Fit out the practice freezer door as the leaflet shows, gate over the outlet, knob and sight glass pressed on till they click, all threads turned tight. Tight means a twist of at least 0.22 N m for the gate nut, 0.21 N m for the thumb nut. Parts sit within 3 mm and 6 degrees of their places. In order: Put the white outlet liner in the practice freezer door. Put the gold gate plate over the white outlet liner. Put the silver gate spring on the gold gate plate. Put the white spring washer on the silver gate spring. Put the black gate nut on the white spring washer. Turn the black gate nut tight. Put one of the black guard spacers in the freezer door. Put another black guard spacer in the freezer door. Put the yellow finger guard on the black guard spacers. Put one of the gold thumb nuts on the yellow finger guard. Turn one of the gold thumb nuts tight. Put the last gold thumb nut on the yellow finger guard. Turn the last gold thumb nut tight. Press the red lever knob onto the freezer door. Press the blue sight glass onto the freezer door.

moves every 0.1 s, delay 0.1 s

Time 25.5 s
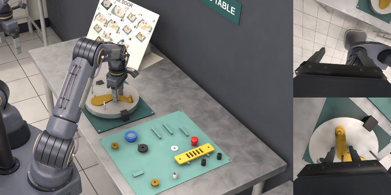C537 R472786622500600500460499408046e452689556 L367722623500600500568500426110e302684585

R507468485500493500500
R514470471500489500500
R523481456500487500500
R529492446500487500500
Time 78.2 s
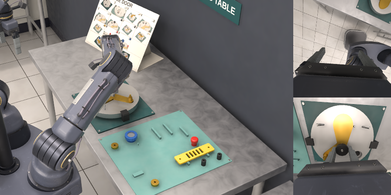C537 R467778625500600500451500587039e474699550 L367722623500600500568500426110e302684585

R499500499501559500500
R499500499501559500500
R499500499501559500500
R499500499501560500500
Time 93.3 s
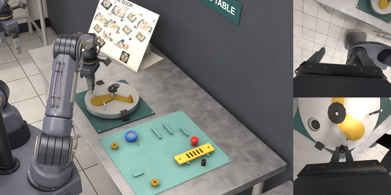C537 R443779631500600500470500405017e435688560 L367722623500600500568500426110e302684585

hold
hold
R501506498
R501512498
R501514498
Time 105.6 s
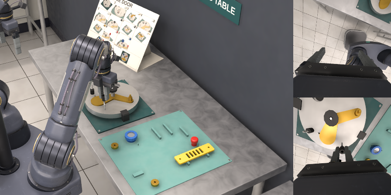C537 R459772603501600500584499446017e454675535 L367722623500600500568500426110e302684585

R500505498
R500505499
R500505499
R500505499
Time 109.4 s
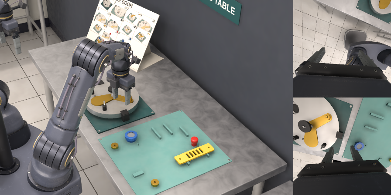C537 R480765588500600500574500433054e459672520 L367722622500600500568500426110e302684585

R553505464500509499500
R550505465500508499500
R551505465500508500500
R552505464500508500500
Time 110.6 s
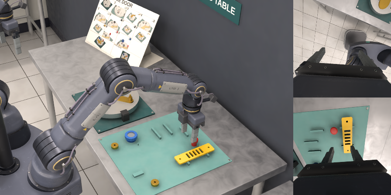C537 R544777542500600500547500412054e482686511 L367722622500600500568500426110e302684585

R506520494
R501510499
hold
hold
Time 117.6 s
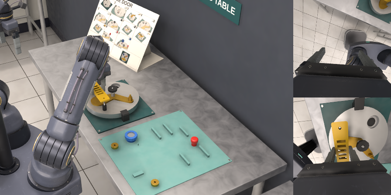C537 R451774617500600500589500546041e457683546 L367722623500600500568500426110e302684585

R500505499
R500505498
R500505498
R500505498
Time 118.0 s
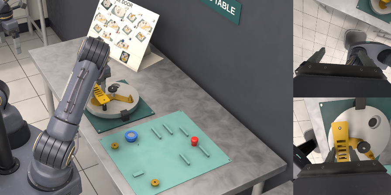C537 R451777617500600500588500547041e458684546 L367722623500600500568500426110e302684585

R500505499
R500505499
R500504499
R499504498
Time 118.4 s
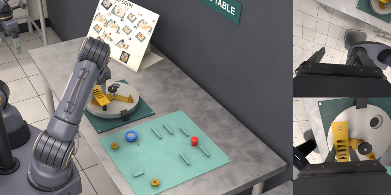C537 R451780617500600500588500547041e458685548 L367722623500600500568500426110e302684585

R499504498
R500505499
R500504499
hold
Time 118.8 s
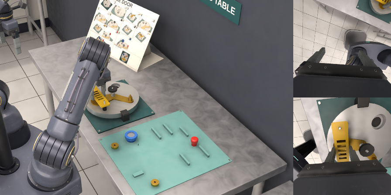C537 R451782617500600499588500547041e458685548 L367722623500600500568500426110e302684585

hold
hold
R500500499500500500513
hold
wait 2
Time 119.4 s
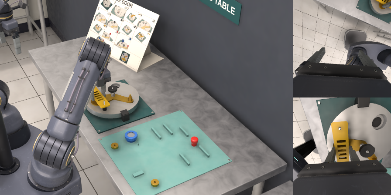C537 R451782617500600500588500547046e458686548 L367722623500600500568500426110e302684585

hold
R500499498
R500495498
R500488498
R500480498500501500486
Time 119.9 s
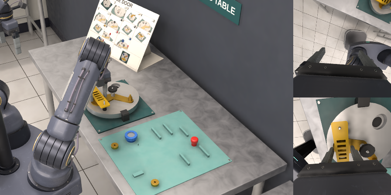C537 R451782616500600499588500547054e458685548 L367722623500600500568500426110e302684585

R501473497500502500500
R505475489500504500500
R514483474501508500500
R522494459500512500500
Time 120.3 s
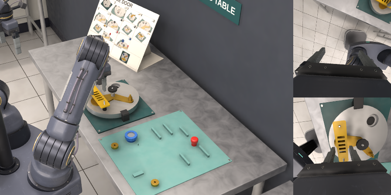C537 R452772615500600500590500544040e457682544 L367722623500600500568500426110e302684585

R527500449500514500500
R529503444500516500500
R530504442500517500500
R530504443500517500500
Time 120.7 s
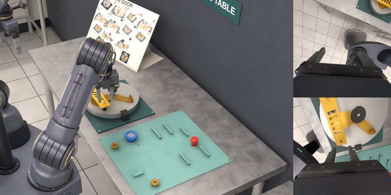C537 R463772593500600500597500523040e460673522 L367722623500600500568500426110e302684585

R530504443500516500500
R531505443499516500500
R531505443499516500500
R530504444500516500500
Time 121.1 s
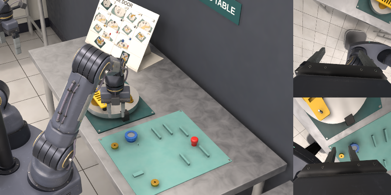C537 R474774572500600500600500502040e459670509 L367722622500600500568500426110e302684585

R530504443500517500500
R530504443500517500500
R529505445499516500500
R530505443499516500500
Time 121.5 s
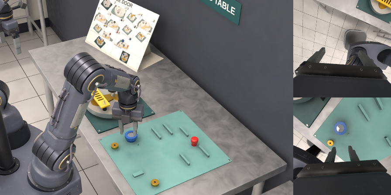C537 R488776545500600501597500475040e454669491 L367722622500600500568500426110e302684585

R530504445500516500500
R530504445500516499500
R530504445499515499500
R528507447499512500500
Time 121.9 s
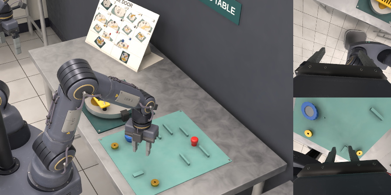C537 R499778521500600501588500453040e451669485 L367722622500600500568500426110e302684585

R523511457
R517514469
R509513483
R502509495
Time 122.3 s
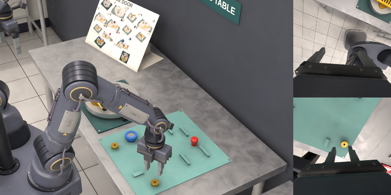C537 R508783505499600500585501447040e456670486 L367722622500600500568500426110e302684585

hold
hold
R500499500
hold
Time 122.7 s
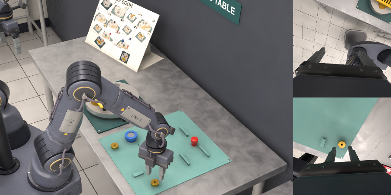C537 R508784505500600500585500447040e456670487 L367722622500600500568500426110e302684585

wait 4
R499500501
hold
hold
hold
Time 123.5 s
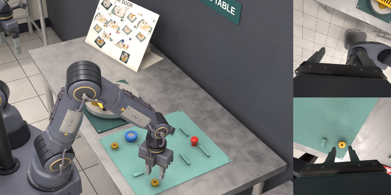C537 R508784505500600500585500447040e456670487 L367722622500600500568500426110e302684585

R499506500500498500500
R499512500500496500500
R499520501500495500500
R499523501500495499500
R499519501
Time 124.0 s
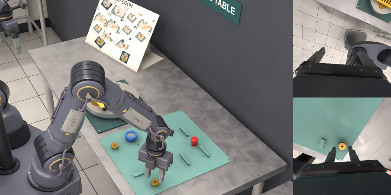C537 R508791505500600500587500451040e462672489 L367722622500600500568500426110e302684585

R499513500500499500481
hold
R500502499
hold
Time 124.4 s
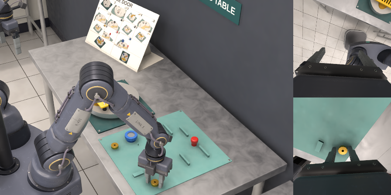C537 R508796505500600500588500453040e464673491 L367722622500600500568500426110e302684585

hold
hold
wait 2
R499491500500496500500
R498481502500489500500
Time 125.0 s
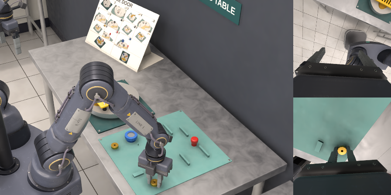C537 R508796505500600500588500453027e464673491 L367722622500600500568500426110e302684585

R494468510500477500500
R488460521500465500500
R480464536500457500500
R473475547500453500500
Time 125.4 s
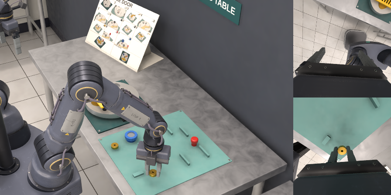C537 R506784510500600500599500483027e455670486 L367722622500600500568500426110e302684585

R470485555500451500500
R469492557500451500500
R468495557500451501500
R467494558501450501500
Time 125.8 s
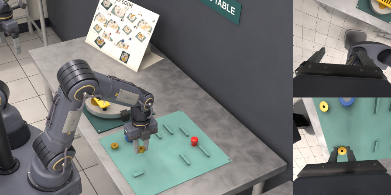C537 R493776535501600499582500557027e454669489 L367722622500600500568500426110e302684585

R468494558501450500500
R468494558501451500500
R469494557500452500500
R469494557500452501500
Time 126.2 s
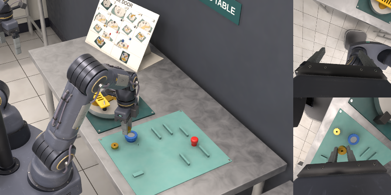C537 R480774560500600500523500597027e461671500 L367722622500600500568500426110e302684585

R468494557501451501500
R468494558501450500500
R469494556501451500500
R469494556501452500500
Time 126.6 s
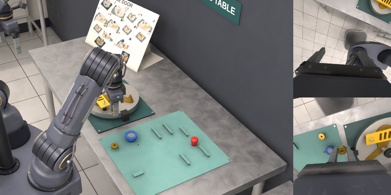C537 R469772581500600500461501592027e466674513 L367722622500600500568500426110e302684585

R469494556501452500500
R468494556500451500500
R468494556500453500500
R469494555501458500500
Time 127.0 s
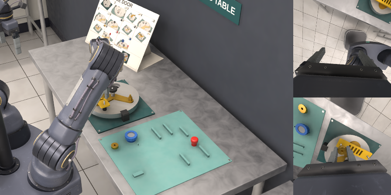C537 R455769609500600499407500536027e469686539 L367722623500600500568500426110e302684585

R471498552501473500500
R475503544
R485508527
R494510511501500500500
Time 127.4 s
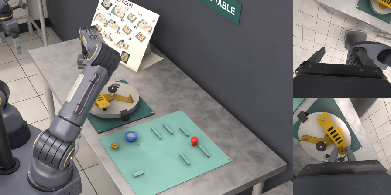C537 R445769628500600499400500504027e464694554 L367722623500600500568500426110e302684585

R500506501
R500502499
hold
hold
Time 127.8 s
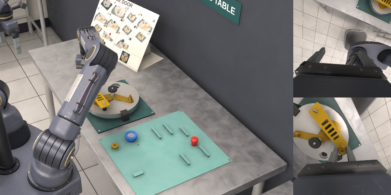C537 R443772632500600500400500504027e462696557 L367722622500600500568500426110e302684585

hold
hold
R501499497
hold
hold
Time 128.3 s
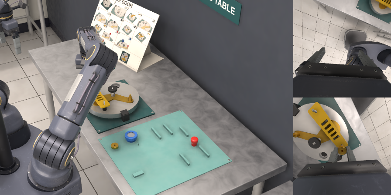C537 R443772631500600500400500504027e463696557 L367722623500600500568500426110e302684585

hold
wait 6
R500501498
R500503498
R501504498
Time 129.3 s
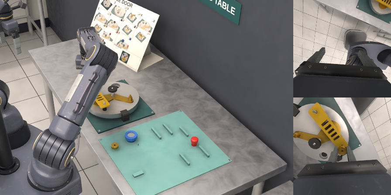C537 R443773631500600500400500504027e463696557 L367722623500600500568500426110e302684585

R501504499
R500505499
R499505499
R500505498
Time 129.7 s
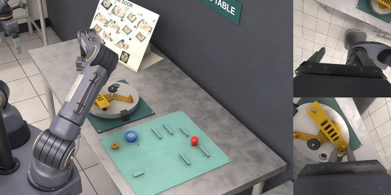C537 R443775631500600500400500504027e463697558 L367722623500600500568500426110e302684585

R500505498
R500504499
R500504499
hold
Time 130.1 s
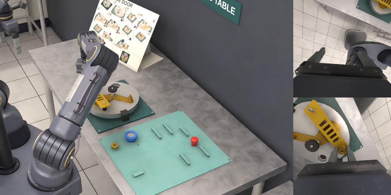C537 R443777631500600500400500504027e463698558 L367722623500600500568500426110e302684585

hold
hold
R500500499500525500507
R500500499500550500500
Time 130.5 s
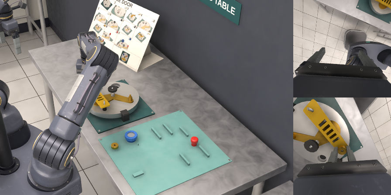C537 R443777631500600500400500507027e463698558 L367722623500600500568500426110e302684585

R500500499500562500500
R500500499500561500500
R500500499501563500500
R500500499501562500500
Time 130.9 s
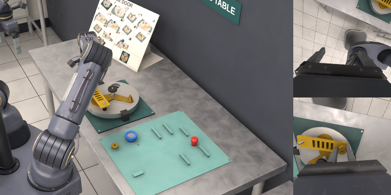C537 R443777631500600500441500580028e458695558 L367722623500600500568500426110e302684585

R500500499500563500500
R500500499500561500500
R500500499500562500500
R501500499500562500500
